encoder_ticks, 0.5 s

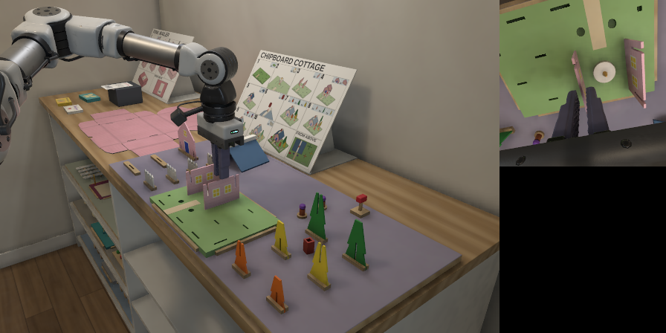R joints -62 105 93 118 78 80 -55, 668 23 107, 0 0 -100, -1 100 0, 11. Torso joints 633. Base. Camera 270 -667 481, 51 75 -42, 82 -57 -1
1338,3241,3108,3394,2941,2962,1422,11,633,0,0,2048

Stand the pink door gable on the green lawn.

1240,3222,3063,3300,2930,3027,1919,22,633,0,0,2048
